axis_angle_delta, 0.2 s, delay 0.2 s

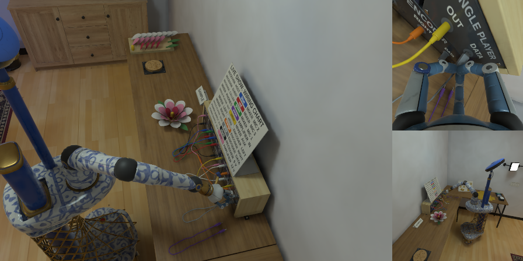R 648 -435 117, 68 -27 -69, -7 -95 31, 0, tips 0 -9 133, 4 3 131, -6 9 134. Base. Camera 66 -951 1430, 38 56 -74, 86 -51 5

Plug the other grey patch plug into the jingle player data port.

position: -0.5 0.3 0.2; rotation: 0.61 -0.80 -0.02 0.5; gripper: 0.0; thumb: 0.0 1.1 -0.8; index: -1.2 -0.7 -1.0; middle: 1.2 -1.3 -1.3
base: 0.0 0.0 0.0
